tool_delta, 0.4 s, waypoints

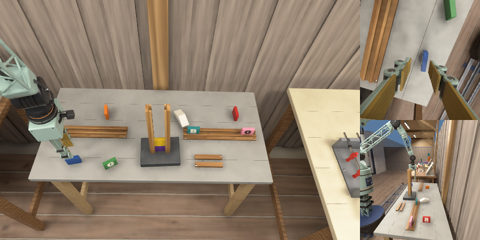R -416 915 483, 0 100 0, 20 0 -98, 44. Base. Camera 1017, 3 82 57, 100 -4 0

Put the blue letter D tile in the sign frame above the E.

R500513535500500500500 B500500500
